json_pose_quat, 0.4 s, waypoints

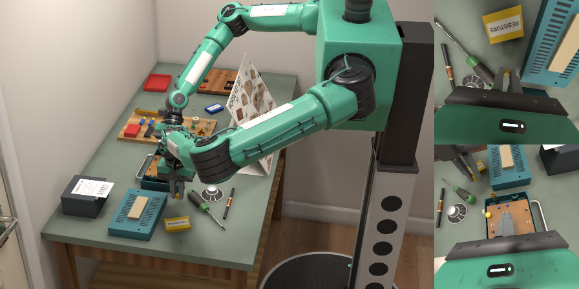R 618 -13 70, 9 71 -69, 99 -12 1, 0. L 553 150 54, 0 0 -100, 99 -11 0, 14. Base. Camera 278 1639 1245, 8 -83 -55, -99 -10 0
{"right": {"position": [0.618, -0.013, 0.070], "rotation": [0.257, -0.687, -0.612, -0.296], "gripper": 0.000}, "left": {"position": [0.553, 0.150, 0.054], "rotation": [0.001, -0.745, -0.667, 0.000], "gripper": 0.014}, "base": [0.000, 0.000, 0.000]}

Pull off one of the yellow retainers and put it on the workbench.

{"right": {"position": [0.615, -0.015, 0.053], "rotation": [0.253, -0.691, -0.615, -0.283]}, "left": {"position": [0.554, 0.149, 0.015], "gripper": 0.000}}
